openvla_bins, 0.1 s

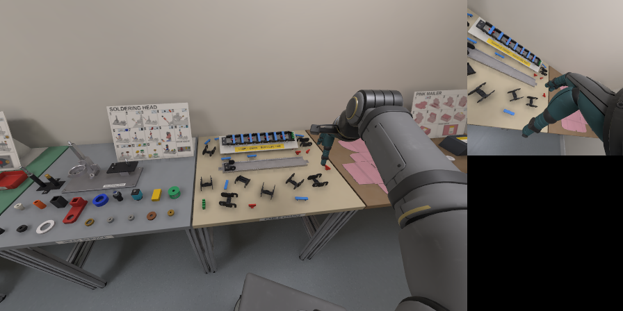R 267 -12 497, 0 75 66, 30 -63 71, 81, tips 13 -10 103, 18 89 104, 3 90 105. Base. Head 18 41. Camera 1495, 0 -75 -66

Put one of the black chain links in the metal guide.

128 134 134 128 128 128 255 128 128 128 128 128 128 128 128 128 128 128 128 128 128
